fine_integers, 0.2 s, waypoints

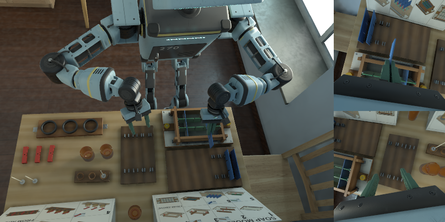R 462 -235 961, 40 15 -91, 35 -94 0, 60. L 516 73 939, 42 -3 -91, -9 -100 0, 2. Base. Camera 861 -299 1914, -43 18 -88, 18 98 11
46243,-23459,96098,-29443,-5242,-6519,6042,51589,7317,93854,30513,-1348,6667,242,0,0,0

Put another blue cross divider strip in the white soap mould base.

46238,-23463,96116,-29445,-5243,-6524,5947,44114,4204,92363,30473,-1396,6522,42,-1,46,1
